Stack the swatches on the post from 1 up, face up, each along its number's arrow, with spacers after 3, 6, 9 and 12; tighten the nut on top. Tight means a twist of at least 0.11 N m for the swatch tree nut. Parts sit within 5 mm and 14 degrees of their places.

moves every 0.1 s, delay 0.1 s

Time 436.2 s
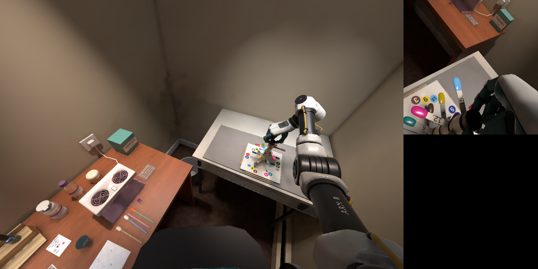C546 R591635367500600500400500507013t517526607i517566609m507544574r490541565l479539560e580589299

Rt501505498i501497498m500500498r500500498l500500498
Rt501508497i501495497m500500497r500500497l501500497
R499498499501503500500t501507498m500500497
R500498499501515499500i501494498m500500497r500500497l501501497
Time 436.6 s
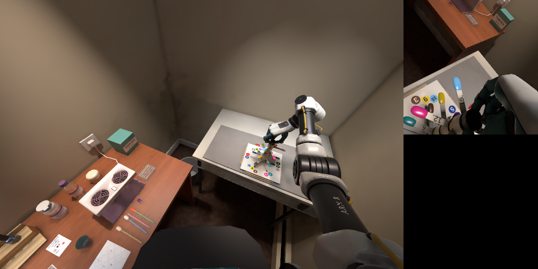C546 R592636367500600500400500507012t517527606i518566608m507544572r490541563l479539558e580589299

R500498498500527499500m500500497r500500497
R500498498500538500500t501504499i501495499m500500497l500500498
R500498498500547501500t501505498i501495498m500500497r500501497l500500498
R500498498500554501500t501506498i501494498m500500497l500500498
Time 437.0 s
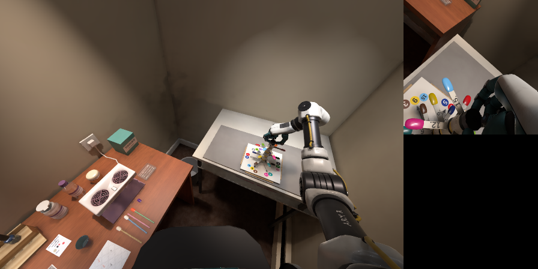C546 R592636367501600500410501543012t517528607i518566608m507544568r490541560l479540555e585598289

R499498497500557500500t500506498m500500497r500501497l500501498
R499498498501558500500m500500497l500501498
R499498498501559500500i501493497r500501498
R499498498501561500500
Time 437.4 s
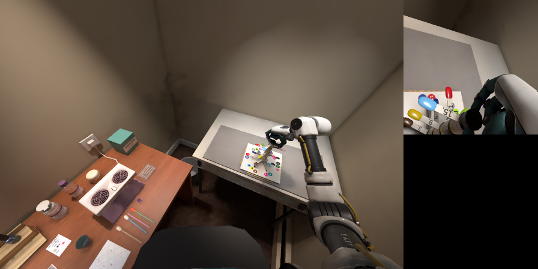C546 R592636367500600499461501592012t517528607i518566608m507544564r490542557l478541552e589610272

R499498498500562499500m500501499r500501499l500501499
R499498498500561499500
R498498498500561499500
R498498498500562499500
